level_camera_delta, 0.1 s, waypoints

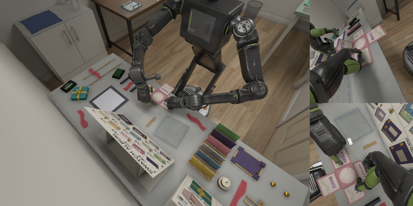R -36 765 541, 28 83 49, -3 52 -86, 29, tips 15 14 108, 16 74 108, 6 44 75, -10 40 66, -22 39 60. L 93 835 508, -7 100 4, 84 8 -54, 0, tips 33 -78 95, 30 -112 121, 5 -40 64, -10 -37 58, -22 -38 54. Base. Camera 838, -2 84 55, 100 3 0

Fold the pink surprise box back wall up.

R504497511504499497499t500500500i499502500m500500500r500500500l500500500 L501505498498499499500t500500501i495509503m500500500r500500500l501501501 B500500500
